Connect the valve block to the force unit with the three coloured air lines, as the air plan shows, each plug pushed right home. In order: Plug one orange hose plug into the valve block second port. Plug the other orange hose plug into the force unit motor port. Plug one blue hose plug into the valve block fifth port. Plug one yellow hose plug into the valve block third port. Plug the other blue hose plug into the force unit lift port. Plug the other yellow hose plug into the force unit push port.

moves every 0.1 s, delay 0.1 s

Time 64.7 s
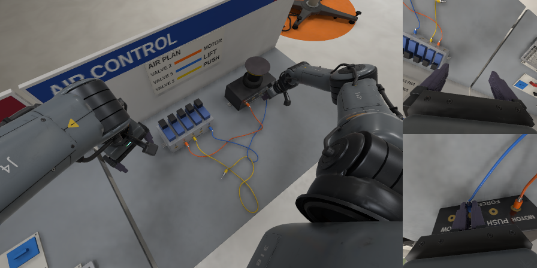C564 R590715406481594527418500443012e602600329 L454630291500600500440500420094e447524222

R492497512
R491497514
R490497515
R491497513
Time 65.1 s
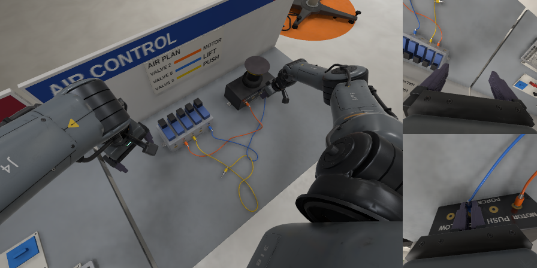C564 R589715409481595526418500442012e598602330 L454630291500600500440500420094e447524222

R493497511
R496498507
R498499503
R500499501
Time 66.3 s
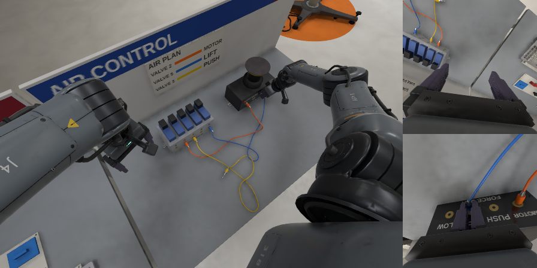C564 R588715409481594528418500443018e599602329 L454630291500600500440500420094e447524222

hold
hold
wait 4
R500500499
hold
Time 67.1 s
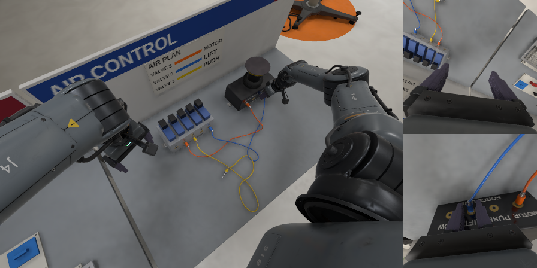C564 R589715409480594528418500442028e599602329 L454630291500600500440500420094e447524222

hold
hold
R502496499
R503491496
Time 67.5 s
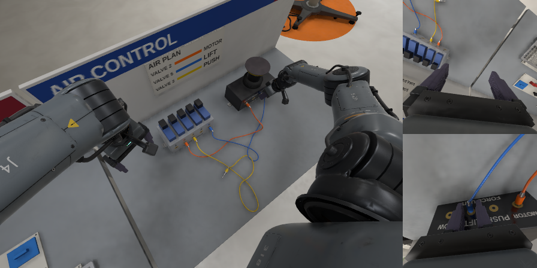C564 R589714409480594528418500442028e600601329 L454630291500600500440500420094e447524222

R502485490500497500500
R498483483500493500500
R490485473500487500500
R482489464500481500500
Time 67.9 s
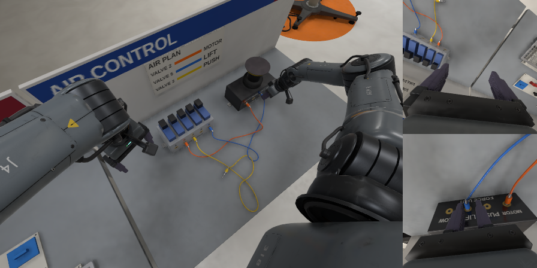C564 R588708403479594527423501436028e607592329 L454630291500600500440500420094e447524222

R476494456499477501500
R472499452499474501500
R471501451500472500500
R471501451500471500500
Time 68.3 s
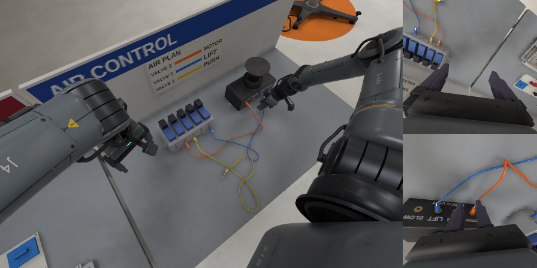C564 R577706383471594517451500413028e609577331 L454630291500600500440500420094e447524222

R471501452500471501500
R471501452499472501500
R472500451499472500500
R472500452500472500500
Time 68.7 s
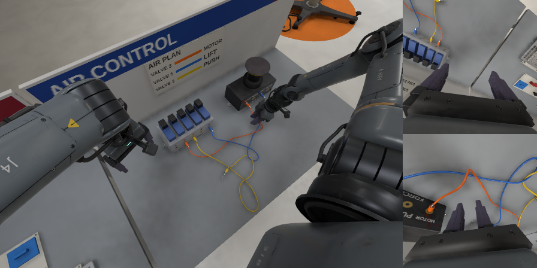C564 R564706362466594503492500400028e608573332 L454630291500600500440500420094e447524222

R472501452500472500500
R472501451500472500500
R472500451499472500500
R473500451499472500500
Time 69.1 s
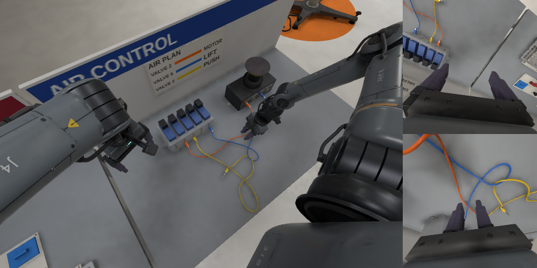C564 R552707340468594488535500406028e608574332 L454630291500600500440500420094e447524222

R473501452500472500500
R474501452500472500500
R475502454499474500500
R476505458499477500500
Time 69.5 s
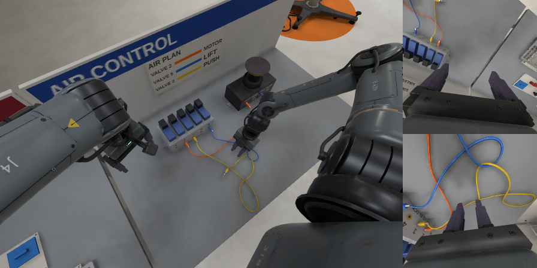C564 R540707319476594476571500430028e609586329 L454630291500600500440500420094e447524222

R480508465500482500500
R486510474500488500500
R492509485500493500500
R496507493
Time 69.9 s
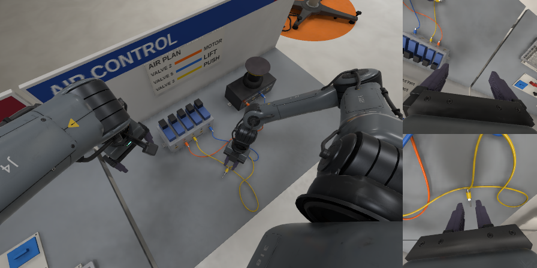C564 R532711305482594471586500449028e606601326 L454630291500600500440500420094e447524222

R499504497
hold
hold
hold
hold
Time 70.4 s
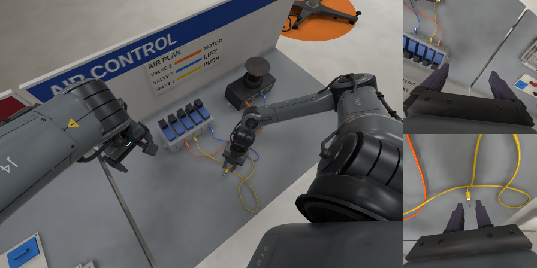C564 R532712304483594471586500450028e605604325 L454630291500600500440500420094e447524222

R500504500497501501500
R500509500494502503500
R500514501491503505500
R499518501490504507500
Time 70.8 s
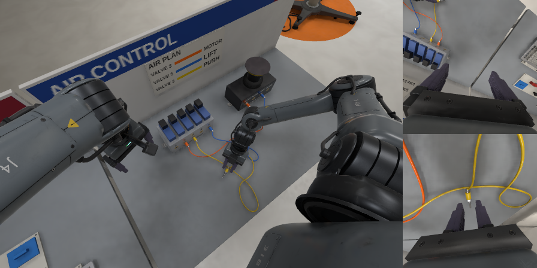C564 R532716304478590463585499447028e605606324 L454630291500600500440500420094e447524222

R499519500492503505500
R500517500495501503500
R499512500
R500507500
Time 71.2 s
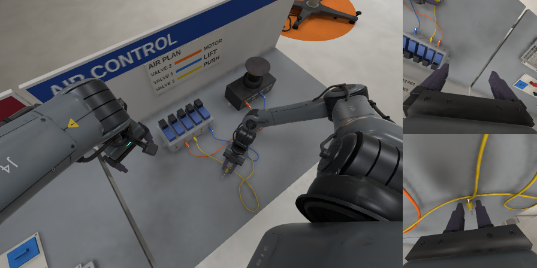C564 R531723304472586456584500445028e603612322 L454630291500600500440500420094e447524222

R500503500
R500501501
hold
R500500500500501500472
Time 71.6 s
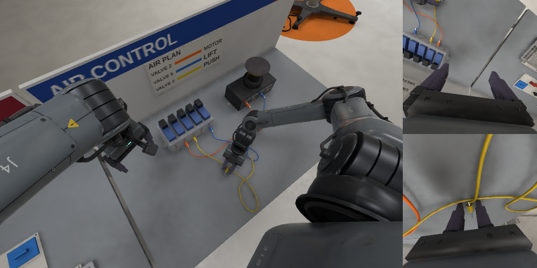C564 R531724304472586457584500445028e603612321 L454630291500600500440500420094e447524222

hold
R500500500500500500500
R500500500
hold
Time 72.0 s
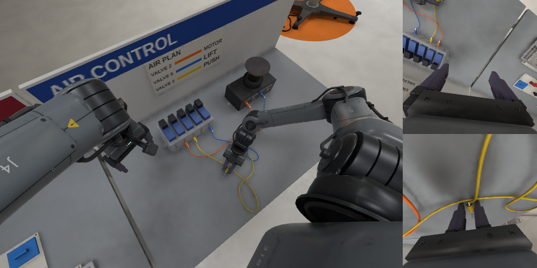C564 R531724304472586457583500445015e603612321 L454630291500600500440500420094e447524222

hold
hold
hold
R500495500
R501489501
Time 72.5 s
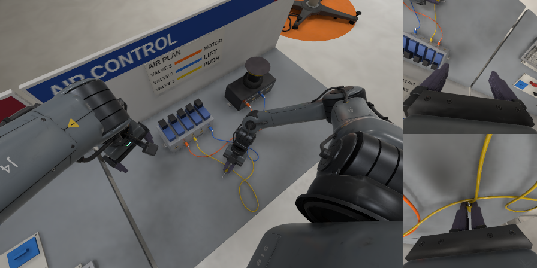C564 R531724304472586457583500445012e603612321 L454630291500600500440500420094e447524222

R504482506500503500500
R507476512500508500500
R514473521501515499500
R519475529502520499500
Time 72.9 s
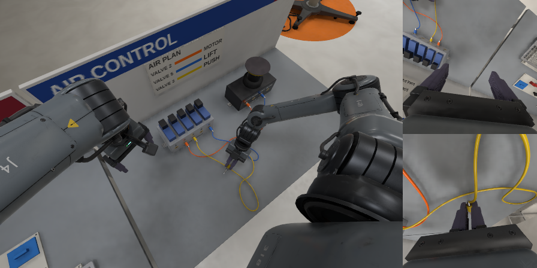C564 R534715308468586460578500438012e607604324 L454630291500600500440500420094e447524222

R522481535502524499500
R524487539501526498500
R526493542501528498500
R527497542502528498500
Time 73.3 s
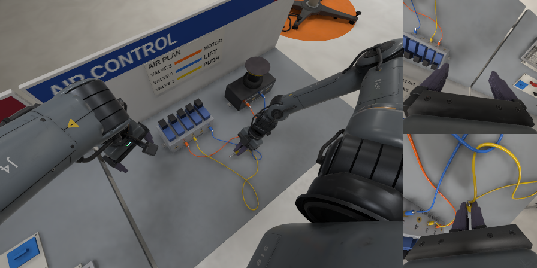C564 R544707324459588476550499413012e611583329 L454630291500600500440500420094e447524222

R528499541501528498500
R529500541501528498500
R529499541501528497500
R529499541500528497500
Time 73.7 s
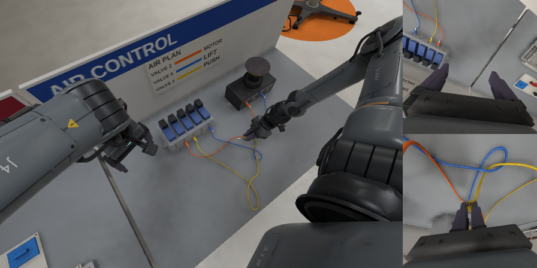C564 R558706344456590498504499400012e607571333 L454630291500600500440500420094e447524222

R529499542500528497500
R530499541500528497500
R530499541500528497500
R530500540500528497500
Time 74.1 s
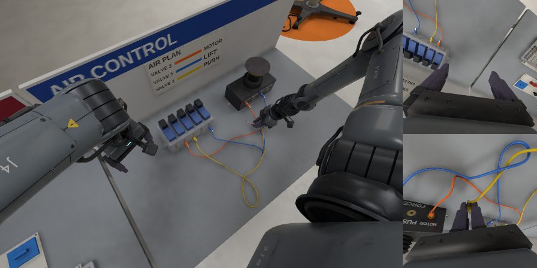C564 R570706360462592513466499406012e606569333 L454630291500600500440500420094e447524222

R530502539499528498500
R529506538498527498500
R524511537499524498500
R517514534499519498500
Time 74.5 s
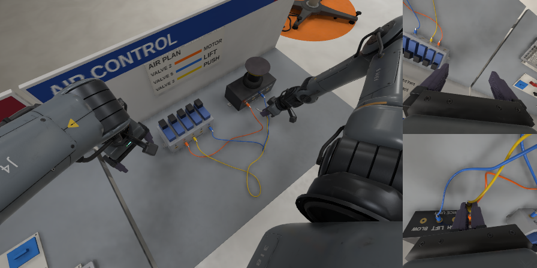C564 R583708378473593525431499428012e608572332 L454630291500600500440500420094e447524222

R508514528499514498500
R501513523500509499500
R495510517500504499500
R493506512
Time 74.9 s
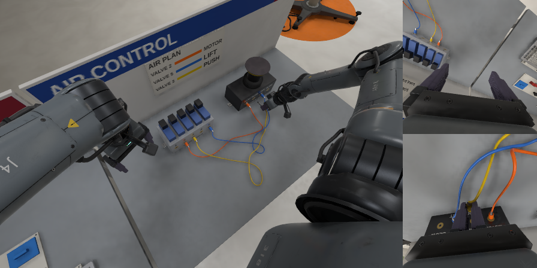C564 R585714390480594528419500442012e611587328 L454630291500600500440500420094e447524222

R493502509500500500500
R495500507
hold
hold
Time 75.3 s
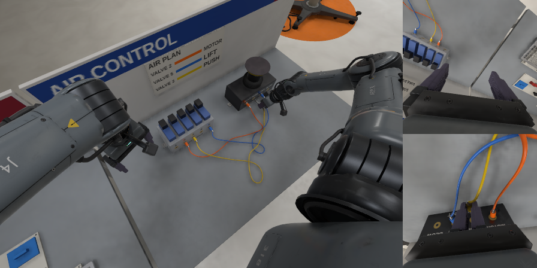C564 R583715393480594528419500442012e610590328 L454630291500600500440500420094e447524222

R500500500
hold
R499500501
R498499503
R496499505500500499500
R496499506
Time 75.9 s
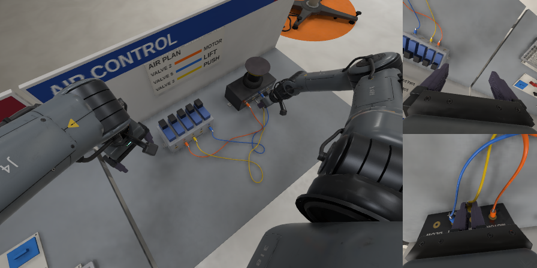C564 R583715394480594528419500442012e610590328 L454630291500600500440500420094e447524222

R496500506
R496500505
R497500505
hold
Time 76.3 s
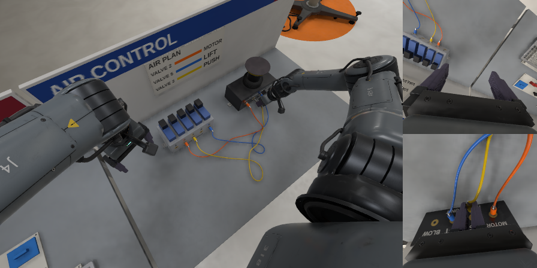C564 R581715396481594528419500442012e609592328 L454630291500600500440500420094e447524222

R499500501
hold
hold
R498500503
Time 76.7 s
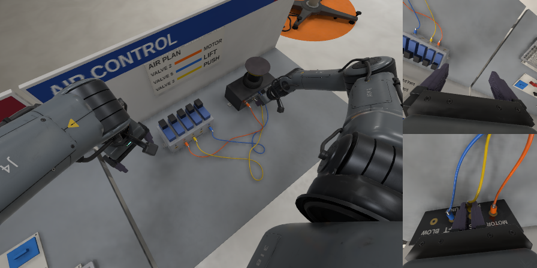C564 R580715397481594528419501442012e608593328 L454630291500600500440500420094e447524222

R495499506
R494499508
R493498510
R492498512
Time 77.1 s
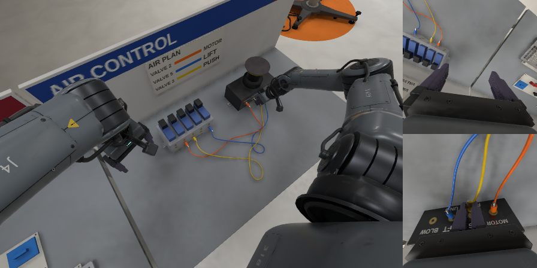C564 R579715398481594528419500442012e607595328 L454630291500600500440500420094e447524222

R491498512
R490497514501501501500
R489496516
R489496517
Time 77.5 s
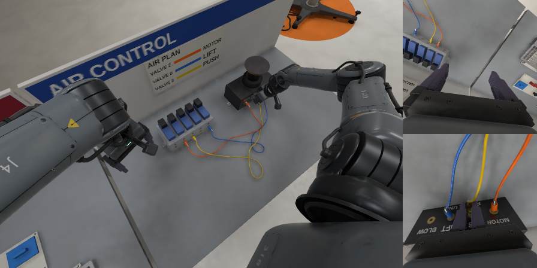C564 R578715400482595525418500442012e604597329 L454630290500600500440500420094e447524222

hold
R494497508
R497498504
R499499501
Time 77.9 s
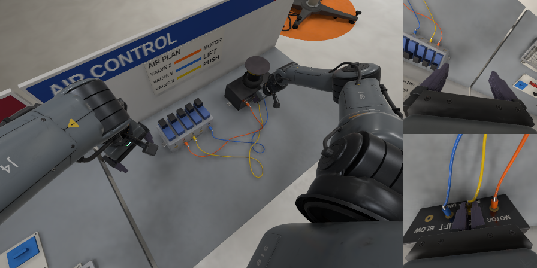C564 R577715402482595526418500442012e603598329 L454630291500600500440500420094e447524222

R500499500
R500499499
hold
hold
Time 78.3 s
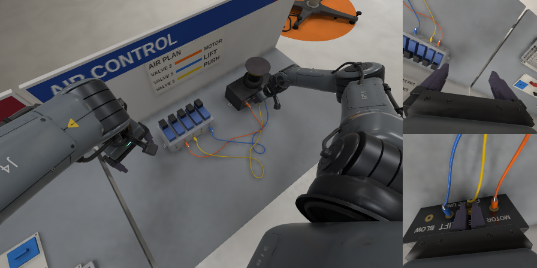C564 R577715401481594528418500443012e605598328 L454630291500600500440500420094e447524222

R501500499500500500516
hold
R501500499
hold
hold
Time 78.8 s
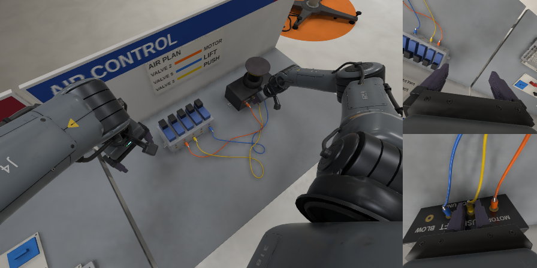C564 R577715401481594528418500443028e605598328 L454630291500600500440500420094e447524222

hold
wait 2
R501496499
R503491497
R506483494
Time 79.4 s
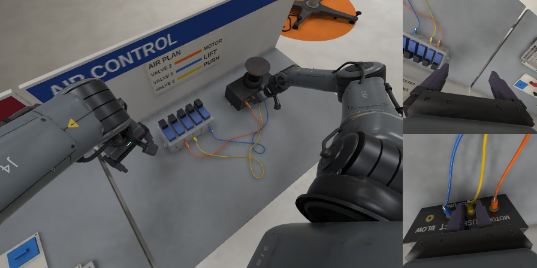C564 R578714401481594528418500443028e606597328 L454630291500600500440500420094e447524222

R508476490
R512469485
R513466480
R513467478500499501500
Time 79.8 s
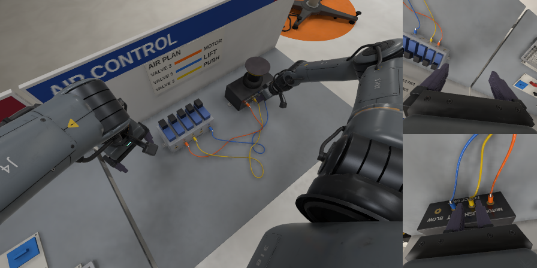C564 R581704396481594528418501443028e609579331 L454630291500600500440500420094e447524222

R513471479e485450506
R511479485
R508487492
R504494496
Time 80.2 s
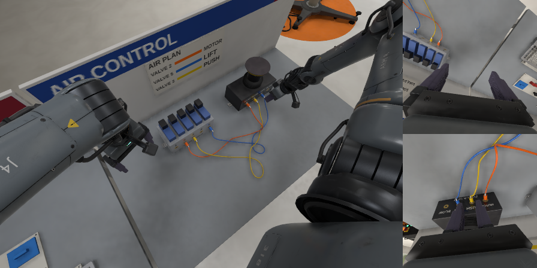C564 R587691388480594528418500442028e603558334 L454630291500600500440500420094e447524222

hold
hold
hold
hold
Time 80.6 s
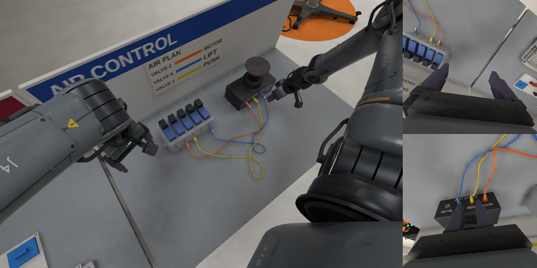C564 R588690387480594528418500442028e602555334 L454630291500600500440500420094e447524222

hold
hold
hold
hold
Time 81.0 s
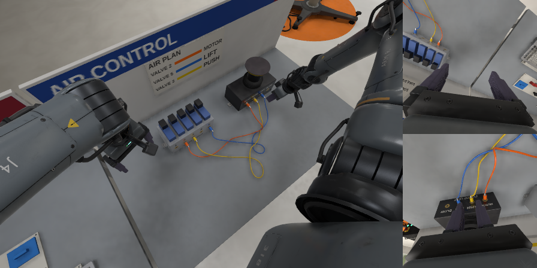C564 R588690387480594528419500442028e602556334 L454630291500600500440500420094e447524222

hold
hold
hold
hold
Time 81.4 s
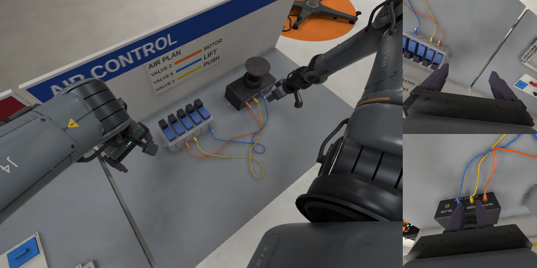C564 R588690387480594528419500442028e602556334 L454630291500600500440500420094e447524222

done
